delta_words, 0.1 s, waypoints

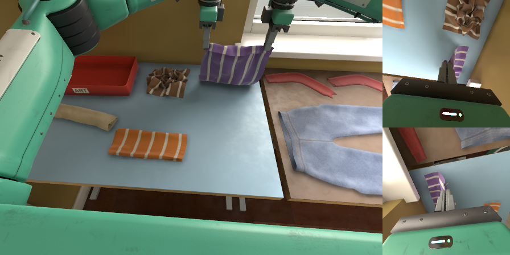R 254 343 583, 0 100 1, -8 1 -100, 2. L 49 340 595, -1 100 0, 7 0 100, 2. Base. Head 4 54. Camera 573, 0 81 58, 100 0 0

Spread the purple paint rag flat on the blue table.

R right 1 up 56 away 1 tipaway 0 open 1 L right 1 up 54 away 2 tipaway 0 open 1 B500500500 E501500
